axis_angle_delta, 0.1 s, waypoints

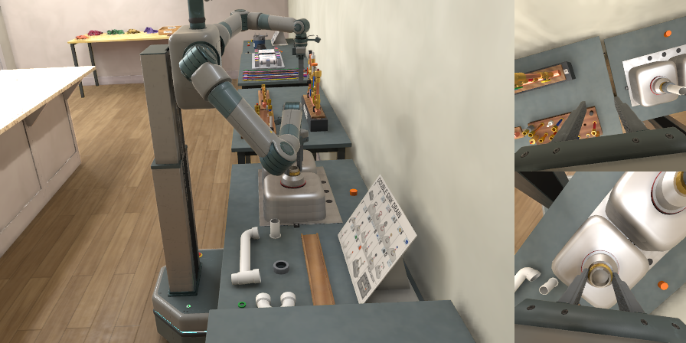R 412 -101 183, 0 0 -100, 83 55 0, 56. L 505 501 426, 0 0 -100, -11 -99 0, 67. Base. Camera 278 -1848 984, -1 91 -42, 100 -1 -4

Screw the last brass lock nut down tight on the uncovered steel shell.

right position: 0.0 -0.1 -0.1; rotation: 0.27 -0.41 0.87 0.9; gripper: 6.7
left position: 0.0 -0.1 0.0; rotation: 0.96 0.28 -0.06 0.3
base: 0.0 0.0 -0.1
